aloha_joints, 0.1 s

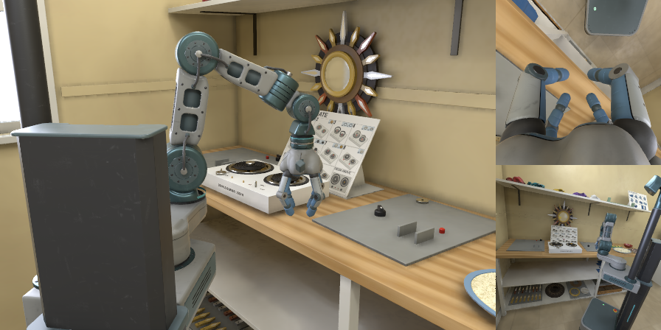R joints 3 66 2 122 0 56 -115, 336 -288 106, 0 0 -100, 68 73 0, 52, tips 0 -36 158, 35 0 157, 0 36 157, -36 0 157. Torso joints 588. Base. Camera -773 -354 505, 95 18 -25, 18 -98 -2
[0.045, 1.150, 0.041, 2.133, 0.002, 0.973, -2.013, 0.33, 0.000, -0.036, 0.158, 0.035, 0.000, 0.157, 0.000, 0.036, 0.157, -0.036, 0.000, 0.157, 0.588, 0.000, 0.000, 0.000]

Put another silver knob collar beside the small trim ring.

[0.047, 1.148, 0.044, 2.130, 0.002, 0.974, -2.012, 0.32, 0.000, -0.036, 0.157, 0.036, 0.000, 0.157, 0.000, 0.036, 0.157, -0.036, 0.000, 0.157, 0.588, 0.028, -0.001, -0.111]
